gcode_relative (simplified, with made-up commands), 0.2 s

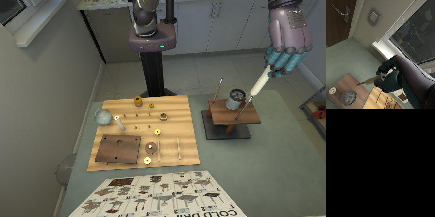R 660 376 395, -3 0 -100, 98 17 -3, 12, tips 16 32 125, 22 58 125, 4 59 125, -10 40 66, -22 39 60. Base. Camera 955 91 662, -58 -2 -82, 4 100 -5

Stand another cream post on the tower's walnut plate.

G91 G1 X-0.3 Y-0.1 Z-4.5 A0.0 B0.0 C0.0 S0.0
